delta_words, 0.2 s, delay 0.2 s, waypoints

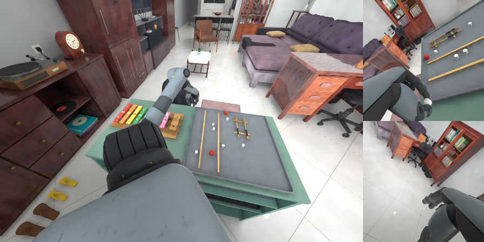R 488 212 -390, 0 100 0, 88 0 47, 96, tips 17 -13 122, 29 106 123, 6 107 125, -18 107 121. L 71 498 646, 0 100 -1, -99 0 -14, 3, tips 17 -33 123, 25 -60 124, 6 -44 68, -13 -41 61. Base. Head 62 46. Camera 576, 0 72 70, 100 0 0

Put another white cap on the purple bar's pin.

R right 0t500500500 L left 90 up 10 near 30 ccw 9 close 3t501495499i500505498m500500497r500499498 B500500500
